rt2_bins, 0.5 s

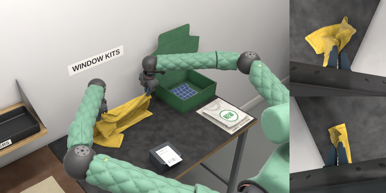R 951 -91 157, 13 0 -99, -99 -2 -13, 4. L 949 240 156, 14 1 -99, 99 1 14, 5. Base. Camera -201 833 1223, 63 -50 -59, -63 -78 -2

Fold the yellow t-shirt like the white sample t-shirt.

0 129 128 126 129 97 128 255 130 128 123 129 84 128 255 128 128 128
